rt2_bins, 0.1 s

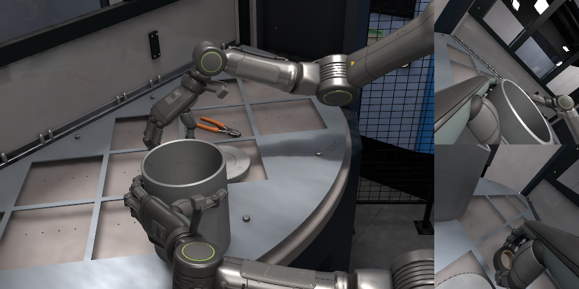R 740 -467 98, 3 -5 -100, 94 35 1, 54, tips 18 20 148, 25 91 149, 5 93 149, -15 86 145, -32 89 130. L 719 -181 188, -40 -90 -18, -91 41 0, 114, tips 18 25 139, 24 -145 135, 4 -144 136, -15 -142 134, -34 -135 114. Camera 690 589 758, -5 -85 -53, -99 9 -6

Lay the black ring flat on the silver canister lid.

0 110 125 129 128 128 134 168 128 128 128 128 128 128 128 128 128 128 128 128 128 128 128 128 128 128 128 128 128 0 128 128 128 128 128 128 128 128 128 128 128 128 128 128 128
